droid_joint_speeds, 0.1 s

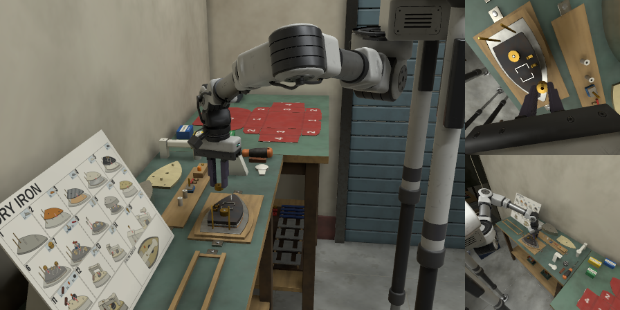R joints -66 108 107 127 85 66 -135, 620 43 883, 0 0 -100, 98 -22 0, 20. Torso joints 669. Base. Camera 361 1178 1399, 18 -92 -36, -98 -18 -3

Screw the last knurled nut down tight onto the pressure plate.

[-0.06, 0.04, 0.02, 0.24, 0.12, -0.06, -1.02, 0.87, -0.003, 0.000, 0.000, 0.00]
